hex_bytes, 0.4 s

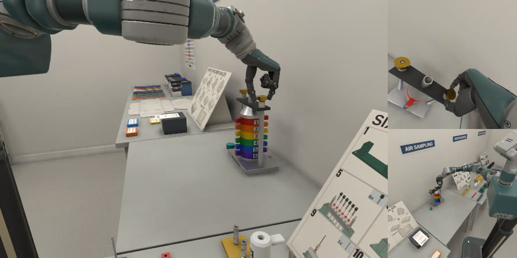R 189 147 724, 0 100 0, 98 0 18, 19, tips 15 24 124, 17 70 125, 6 45 69, -10 42 62, -21 41 56. Base. Camera 388, -2 31 95, 100 5 0

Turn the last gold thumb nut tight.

800800800800800800FA47BC8A47FD8507547F0800800800800800800800800800800800800
